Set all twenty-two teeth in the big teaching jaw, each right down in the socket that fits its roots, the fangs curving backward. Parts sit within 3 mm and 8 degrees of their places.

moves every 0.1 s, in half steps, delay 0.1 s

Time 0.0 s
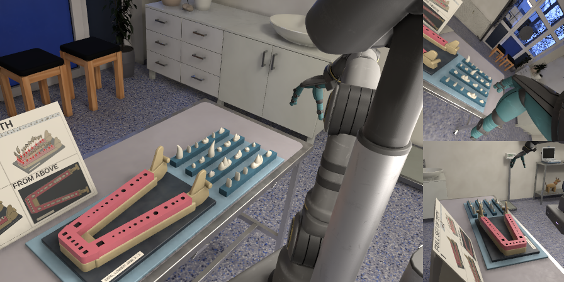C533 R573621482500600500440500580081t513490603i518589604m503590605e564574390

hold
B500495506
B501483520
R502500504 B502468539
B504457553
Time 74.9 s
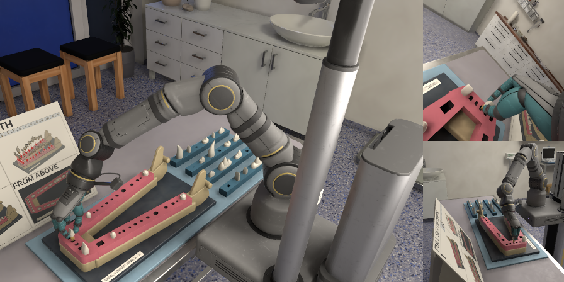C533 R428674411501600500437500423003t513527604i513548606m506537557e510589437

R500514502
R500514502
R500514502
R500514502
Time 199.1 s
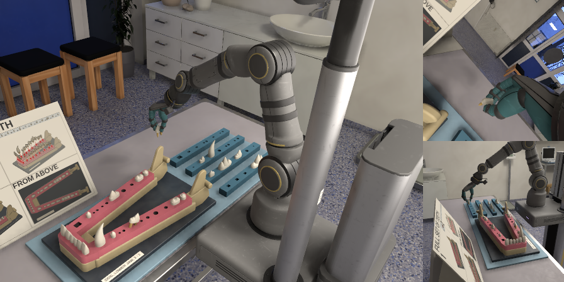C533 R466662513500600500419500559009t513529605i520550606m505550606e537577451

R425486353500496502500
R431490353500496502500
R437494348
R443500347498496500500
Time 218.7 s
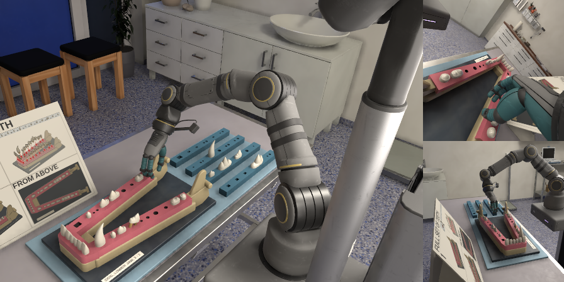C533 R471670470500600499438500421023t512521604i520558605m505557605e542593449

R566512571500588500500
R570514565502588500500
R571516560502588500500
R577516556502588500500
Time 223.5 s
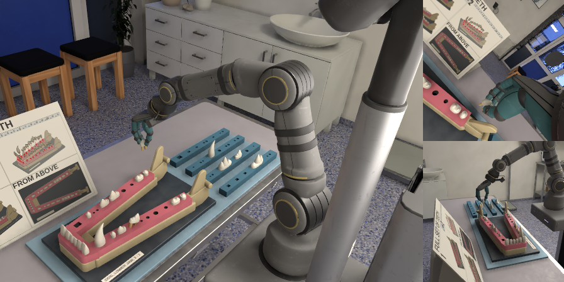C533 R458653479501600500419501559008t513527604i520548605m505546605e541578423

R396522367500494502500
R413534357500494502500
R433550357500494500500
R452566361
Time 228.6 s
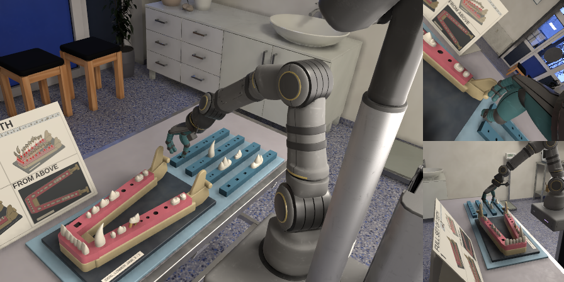C533 R488666490499600499420500560026t512520604i520559605m505559605e551576425

R634532604502506500500
R636536599
R636540595502504500500
R633544592500504500500
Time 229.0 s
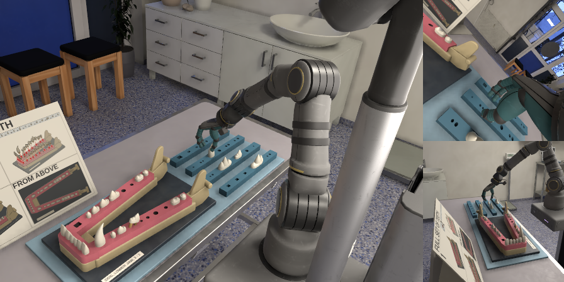C533 R513672509500600500422500562026t512520604i520559605m505559605e560581437

R624546585500504498500
R602544565500504500500
R574540546
R541526526502502500500
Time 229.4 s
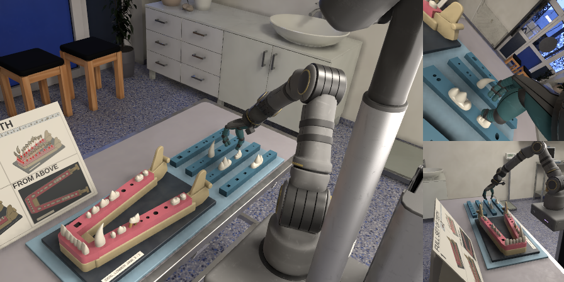C533 R531678521500600499423500563026t512520604i520559605m505559605e566587444

R517514512
hold
hold
hold
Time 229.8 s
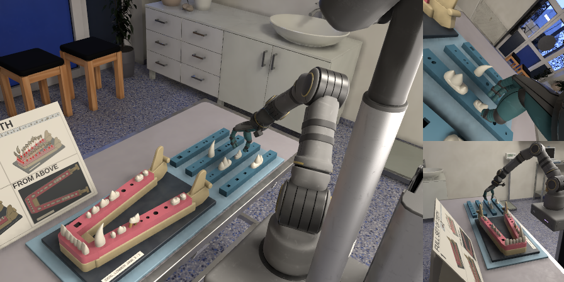C533 R537682524500600500423500564026t512520604i520559605m505559605e569589447

R498516502
R496532502
R496544504
R496540502t500503500i500498500m500497500
R498530502t500505500i500496500m500495500
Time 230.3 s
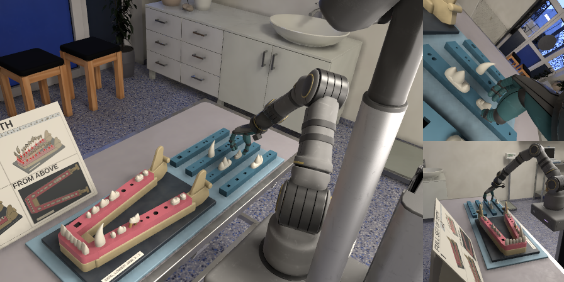C533 R536686524500600500423500564026t512520604i520559605m505559605e570591449

R498518500m500495500
Rt500504500i500496500m500495500
R498502500t500503500i500496500m500495500
Rt500503500i500496500m500495500
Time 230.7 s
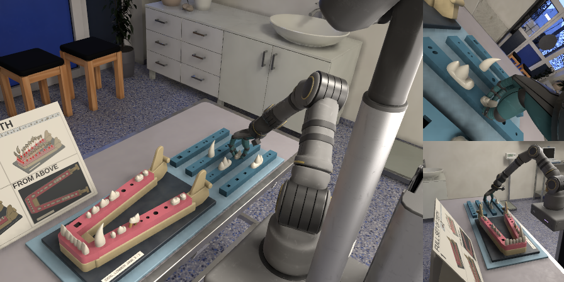C533 R536690524500600500423500564017t512525604i520555605m505553605e571594451

Rt500503500i500496500m500497500
Rt500499500i500496500m500500499
Rt501500500i500499500m500499499
Rt501505499m500497499
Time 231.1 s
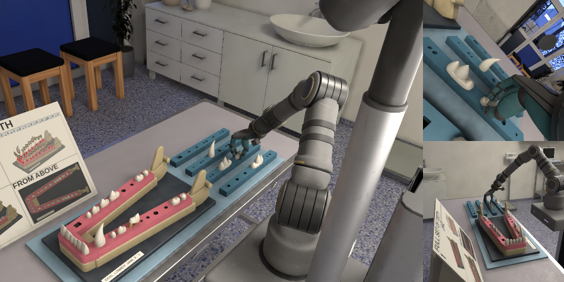C533 R536690525500600500423500564013t512526605i520551605m505551606e571594451

Rt501508498i499498499m500495499
hold
Ri499497499
R500490500
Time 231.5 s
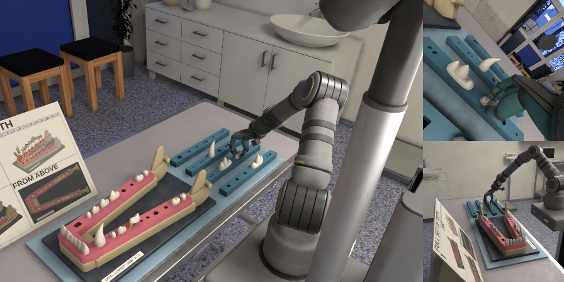C533 R536690525500600500423500564011t513527604i520551605m506550606e571594451

R500470500
R495442494500496498500
R488412485500488498500
R474400465500468500500
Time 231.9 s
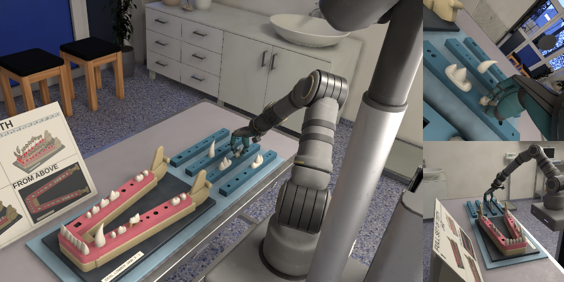C533 R536686524500600500423500564011t513527604i520551605m506550606e570592449

R455402441500444500500
R438416418500422500500
R431430405498412500500
R426444402498406500500
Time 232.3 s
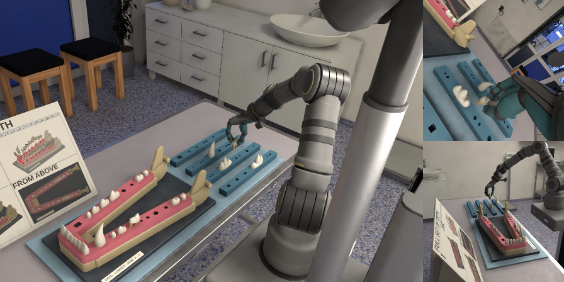C533 R530670516500600501409500542011t513527604i520551605m506550606e567585441

R426454402498406500500
R426462402498404500500t499506498
R426468400498406500500
R426474400498406500500
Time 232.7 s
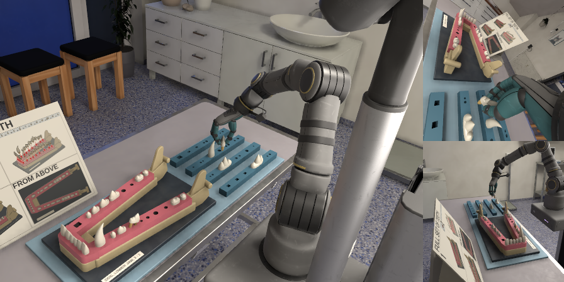C533 R518662500501600501400501491011t513527604i520551605m506550606e565582438

R426476400498406500500
R426480402498406500500
R426482402498406500500
R426486402498406500500
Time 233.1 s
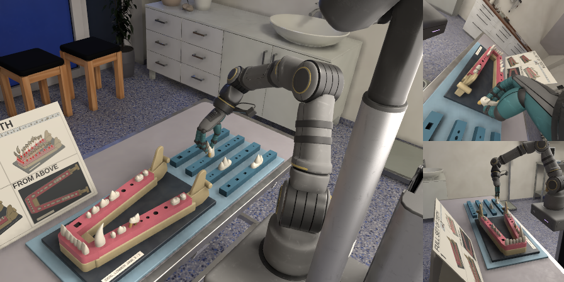C533 R506658484500600501419501441011t512527604i520551605m506550606e560582438

R426488402498406500500
R426494402498406500500e457522527
R426496402500408500500e449524528
R426502402500408500500
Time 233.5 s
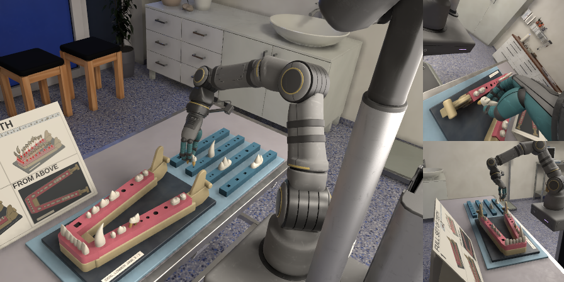C533 R494656468500600500461500408011t512527604i520551605m506550606e554584441

R426506402500408500500
R428514401498408500500
R428522401498408500500
R431536405498410500500
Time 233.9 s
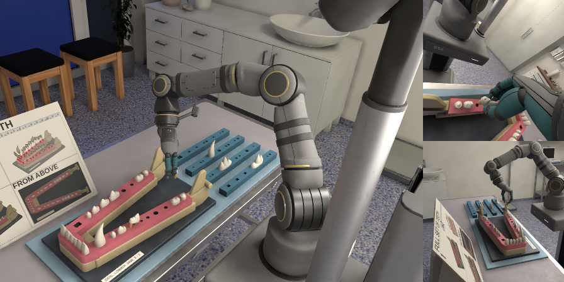C533 R481657451500600500513500401011t512527604i520551605m506550606e543589445

R431552407500414500500
R443566424500428500500
R462570446500450500500
R481558472500472502500
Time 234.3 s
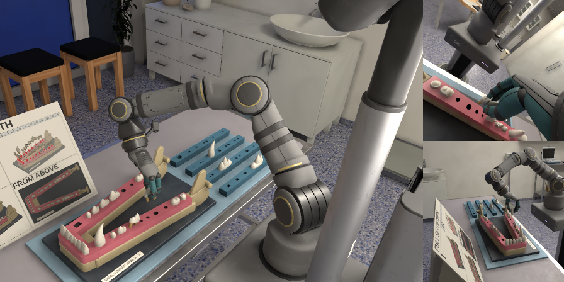C533 R470664436501600500559499419011t512527604i520551605m506550606e527598446

R493534489
hold
hold
hold
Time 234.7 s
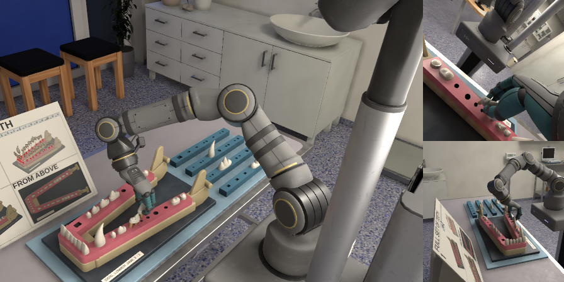C533 R467672432500600500569500427011t512527604i520551605m506550606e522602446

hold
hold
hold
R500502500
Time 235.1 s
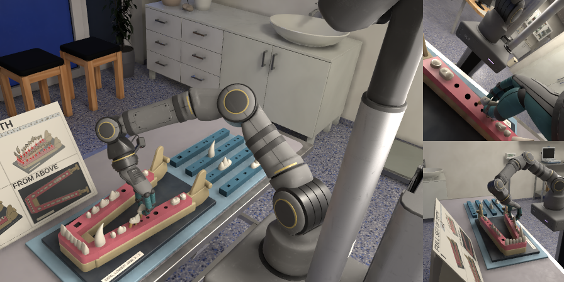C533 R467672432500600500568500427011t512527604i520551605m506550606e522602446

R502504500
R502508500
R502512502
R500514502
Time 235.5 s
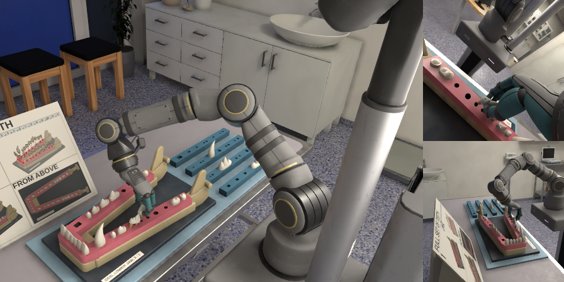C533 R468672432500600500568500427011t512527604i520551605m506550606e522602446

R500514502
R500514500
R502514500
R502514500
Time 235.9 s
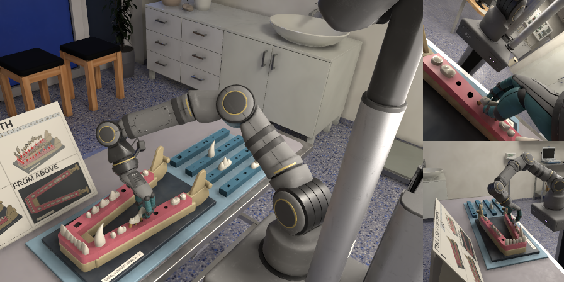C533 R467675432500600500568500427011t512527604i520551605m506550606e521603446

R500514502
R500514502
R500514502
R500510500
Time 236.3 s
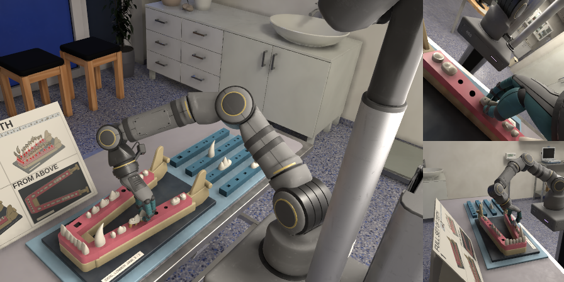C533 R468677432500600500568500427011t512527604i520551605m506550606e521604447

R500506500
hold
hold
hold
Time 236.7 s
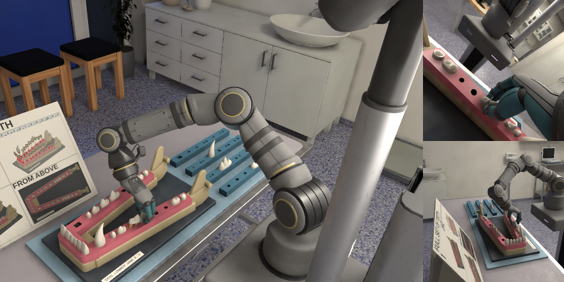C533 R468679432500600500568500427011t512527604i520551605m506550606e520605447

R500498502t500504500i500498500m500497499
Rt500501500i500499500m500499500
R500496502t500499500i500501500m500501500
Ri500502500m500502500
Rt500498500i500503500m500502500
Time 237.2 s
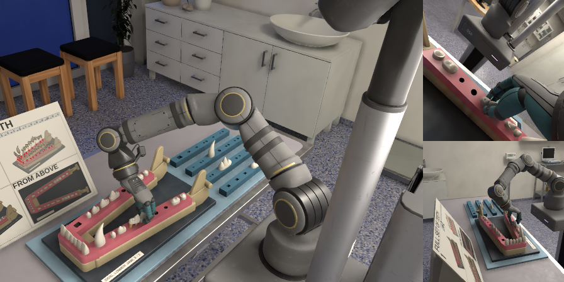C533 R468679432500600500568500427013t512526605i520551605m506551606e520605447

R502492502t500497500i500503500m500503500
R502476500t500495500i500505500m500507500
R504458504500502500500m500506499
R516438516500516500500i500503500
